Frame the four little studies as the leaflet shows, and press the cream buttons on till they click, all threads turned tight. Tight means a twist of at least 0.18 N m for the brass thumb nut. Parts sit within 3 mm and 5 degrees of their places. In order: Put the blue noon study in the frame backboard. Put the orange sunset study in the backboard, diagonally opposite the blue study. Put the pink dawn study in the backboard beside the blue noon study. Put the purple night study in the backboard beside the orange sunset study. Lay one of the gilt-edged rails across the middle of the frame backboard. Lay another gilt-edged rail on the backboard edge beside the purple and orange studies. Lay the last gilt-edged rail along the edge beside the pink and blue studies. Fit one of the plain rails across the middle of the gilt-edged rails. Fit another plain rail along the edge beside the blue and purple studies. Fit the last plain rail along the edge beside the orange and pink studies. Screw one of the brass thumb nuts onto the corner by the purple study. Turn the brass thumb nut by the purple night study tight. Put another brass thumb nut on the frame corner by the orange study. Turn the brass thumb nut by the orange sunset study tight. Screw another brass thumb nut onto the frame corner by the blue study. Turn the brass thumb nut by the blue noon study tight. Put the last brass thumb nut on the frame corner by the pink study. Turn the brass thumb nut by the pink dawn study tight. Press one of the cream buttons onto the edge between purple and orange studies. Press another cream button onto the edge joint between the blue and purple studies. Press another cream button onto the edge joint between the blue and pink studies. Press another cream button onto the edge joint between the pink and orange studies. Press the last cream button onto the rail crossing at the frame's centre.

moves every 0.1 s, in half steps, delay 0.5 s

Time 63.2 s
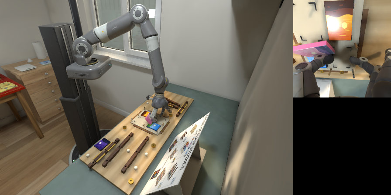C532 R523673453501600491560507580043t500465658i530624657m500531660r470619662e490517494

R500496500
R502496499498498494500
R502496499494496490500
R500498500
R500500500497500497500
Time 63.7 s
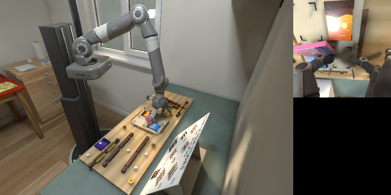C532 R523673453500600491560507580043t500465658i530624657m500531660r470619662e491517494

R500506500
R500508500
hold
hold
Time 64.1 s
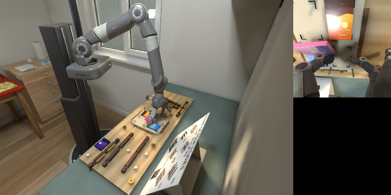C532 R523673453504599489559507580043t500465658i530624657m500531660r470619662e490515493

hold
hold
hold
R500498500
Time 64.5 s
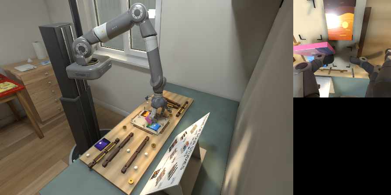C532 R523673453506599487559507580043t500465658i530624657m500531660r470619662e490516492

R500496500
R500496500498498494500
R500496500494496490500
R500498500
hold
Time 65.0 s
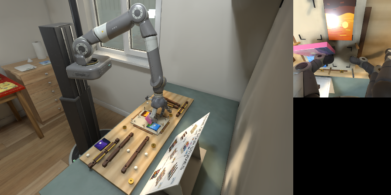C532 R523674453505599487559507580043t500465658i530624657m500531660r470619662e490516492

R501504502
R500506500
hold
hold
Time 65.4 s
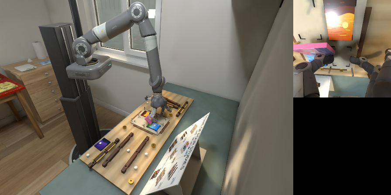C532 R523673453509598485558507581043t500465658i530624657m500531660r470619662e489514490

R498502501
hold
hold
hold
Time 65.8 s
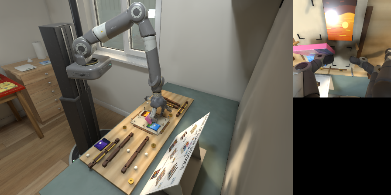C532 R523673453510598485558507581043t500465658i530624657m500531660r470619662e489514490

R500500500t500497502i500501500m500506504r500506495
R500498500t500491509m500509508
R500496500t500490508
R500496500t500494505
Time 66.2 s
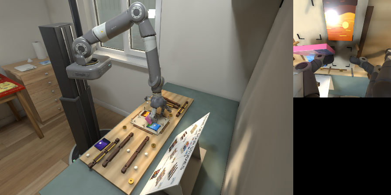C532 R523674453510598485558507581043t500465658i530624657m500531660r470619662e489514490

R502496499t500499501m500507504
R503494500t500500501m500507504
Rt500502499m500507503
Rm500505502
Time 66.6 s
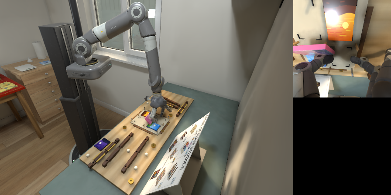C532 R523673453510598485558507581049t500462661i530625657m500534663r470622659e489514490

hold
hold
R502500499501500502500
R503500497507500505500e504508505
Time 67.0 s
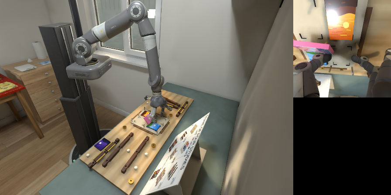C532 R523672453510598485558506581059t500456667i530625657m500538668r470624657e488513490

R506502492514500509500m500502500e507514496
R509502489519500513500
R508502491518500511500m500500499
R503504495512502508500m500498499
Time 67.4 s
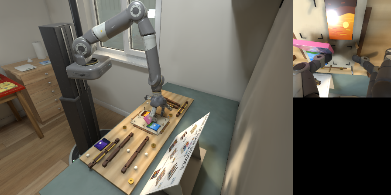C532 R523672453510598485558506581059t500458666i530625657m500540668r470624657e488513490

R500504497507502505500m500497499
R502504499
hold
hold
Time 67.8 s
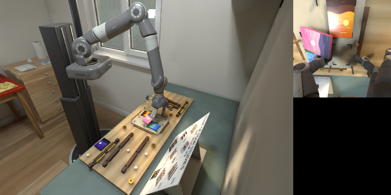C532 R524672452504600494557502582061t500459665i530625657m500542669r470624657e489515488

Rt500503495m500495493
Rt500504494
Rt500504494m500496494
Rm500496498
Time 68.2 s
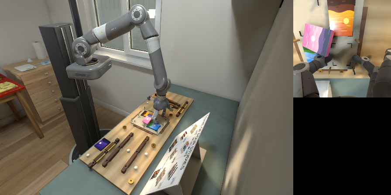C532 R525672451500600500558500581058t500459665i530625657m500540668r470624657e490517486

R500500500m500496499
Rt500501500m500495500
Rt500502501m500495500
Rt500503501m500495500
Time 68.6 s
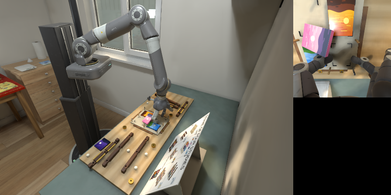C532 R525673451500600500558500581049t500462660i530625657m500535662r470624657e490518486

Rt500503501m500495500
Rt500504500m500495500
Rt500506500m500495500
Rm500495500
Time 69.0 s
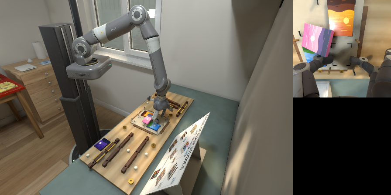C532 R525673451500600500558500581043t500464657i530625657m500530660r470624657e490518486

Rt500505500m500495500
Rt500504500m500495500
Rt500504500m500495500
Rt500505500m500495500
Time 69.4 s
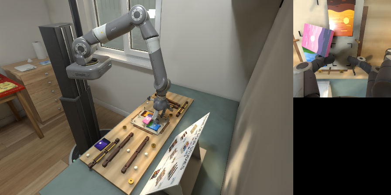C532 R525673451500600500558500581033t500468658i530625657m500524660r470624657e490518486

Rt500505499m500495500
Rt500505499m500495500
Rt500505500m500495500
Rt500505500m500495500
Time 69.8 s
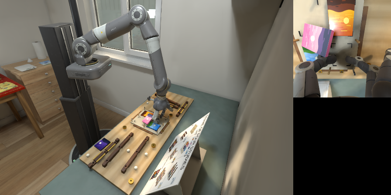C532 R525673451500600500558500581022t500473659i530625657m500518660r470624657e490518486

Rt500505500m500495500
Rt500505500
Rt500505499
Rt500505499
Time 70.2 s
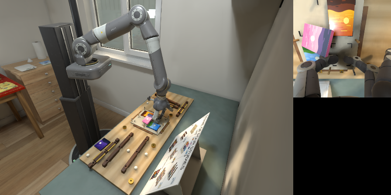C532 R525673451500600500558500581011t500478658i530625657m500512660r470624657e490518486

Rt500505499
Rt500505500
Rt500500499m500499499
Rt500501499i500496503m500496498r500498502
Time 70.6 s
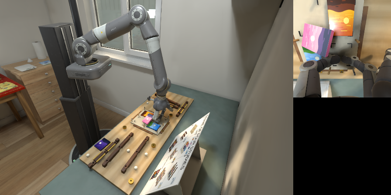C532 R525673451500600500558500581000t500484659i530625657m500507660r470624657e490518486

Rt500501498i500494505r500496504
Ri500493506m500496498r500495505
Ri500492506r500495504
Rt500502499i500493505
Rr500498501
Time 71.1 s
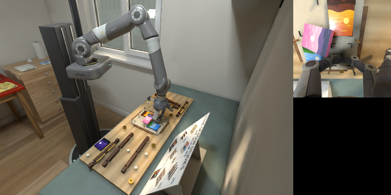C532 R525673451500600500558500581000t500487658i530625657m500508661r470624657e490518486

Ri500497502r500501499
Ri500497502
Rt500501499m500498498
hold
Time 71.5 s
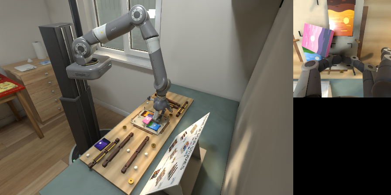C532 R525673451500600500558500581000t500487658i530615664m500507660r470617663e490518486

hold
R500492500
R502480499
R503454497
R503430497
R504420499m500498499
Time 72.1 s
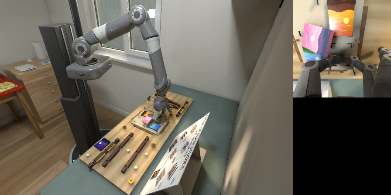C532 R525673451500600500558500581000t500487658i530611668m500507660r470613667e490518486

R504422499e473454527
R502446499
R502472499
hold
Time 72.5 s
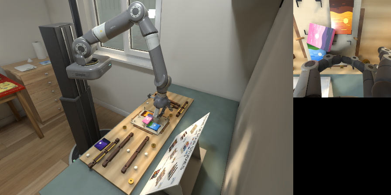C532 R525666451500600500558500581000t500487658i530611668m500507660r470613667e489514487

R502498499
hold
hold
Rt500501500r500505496
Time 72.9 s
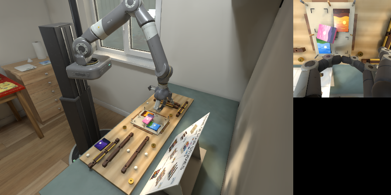C532 R526652451500600500558500581000t500487658i530611668m500507660r470613667e483504491

Rt500494506i500502499m500505505
Rt500468521i500507495m500534521r500505496
Rt500441522i500511492m500558522r500505496
Rt500431511i500511491m500572510r500505496
Rt500451500i500508494m500549499r500505496
Rt500473496r500505496
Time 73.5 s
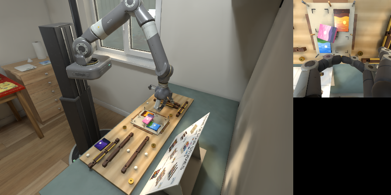C532 R526651450500600500558500581000t500487658i530611668m500507660r470613667e482503491

Rt500489497m500511497r500505496
Rt500494497r500505496
Rt500501498m500498499r500505496
R500494500t500509499m500489500
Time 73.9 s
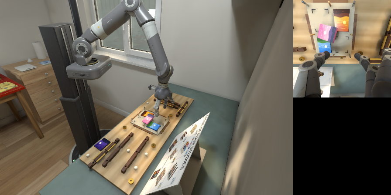C532 R526651450500600500558500581102t500437682i530621660m500562683r470616665e482503491

R497490500500504500500t500510499m500489499
R493492498504514502500t500510499m500490499
R486496496505524503500t500508499m500490499
R481500493508536503500t500507500m500488500
